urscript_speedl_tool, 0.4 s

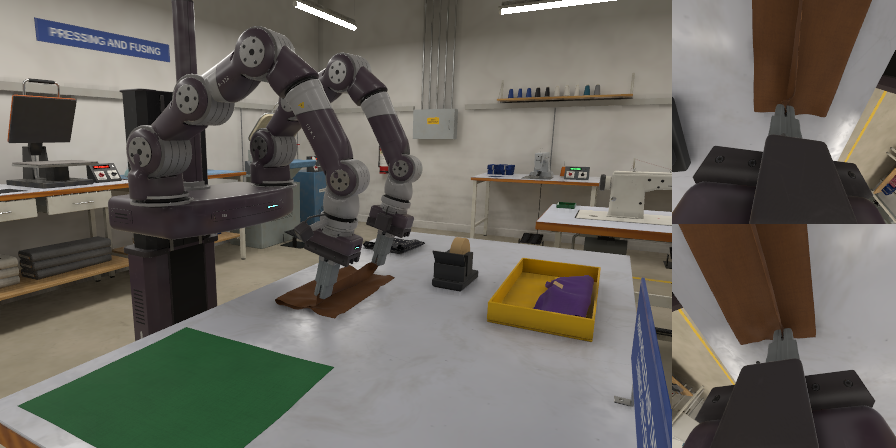R -23 292 859, -20 97 12, 83 23 -51, 2. L 103 291 1081, -25 97 4, -82 -23 53, 2. Base. Camera 1195, 0 19 98, 100 0 0

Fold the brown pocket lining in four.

speedl(in_tool([-0.001, 0.036, 0.025, 0.01, 0.00, 0.00]), a=5) # right
rq_move(255) # right
speedl(in_tool([-0.004, -0.032, 0.023, 0.01, -0.04, -0.01]), a=5) # left
rq_move(254) # left
set_base([0.000, 0.000, 0.000])
